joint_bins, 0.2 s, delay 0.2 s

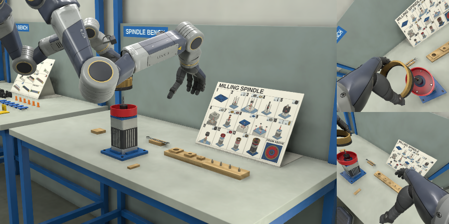R joints 80 44 -63 88 71 -80 -18, 465 -349 1152, -9 33 -94, 97 26 0, 96, tips 15 -23 117, 21 117 118, 4 117 119, -13 117 115, -28 114 95. L joints 20 40 -63 96 9 -88 47, 522 52 1146, 0 0 -100, -100 -1 0, 96, tips 15 13 122, 22 -112 120, 4 -111 124, -12 -107 122, -28 -103 103. Torso joints 843. Base. Camera -478 -1222 1382, 70 68 -22, 70 -71 1

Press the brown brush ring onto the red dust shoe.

128 128 128 129 128 128 128 255 128 128 128 128 128 128 128 128 128 128 128 128 128 128 128 124 120 123 118 119 140 134 250 128 129 128 128 129 128 128 128 128 128 128 128 128 128 128 128 128 128 128
